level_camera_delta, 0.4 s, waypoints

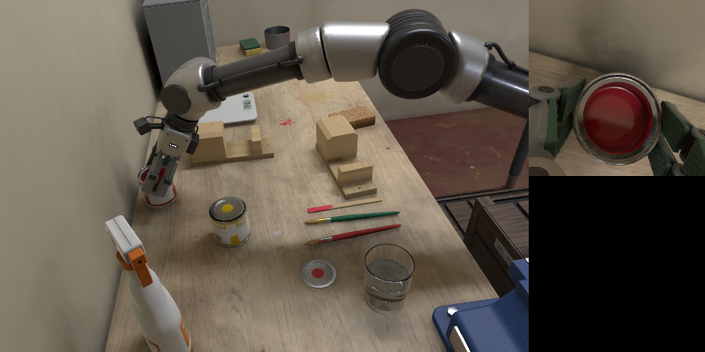R -286 541 709, -53 85 -5, -10 0 99, 71. Camera 608, -6 62 78, 100 9 0

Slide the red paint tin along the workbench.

R520505497500500500492
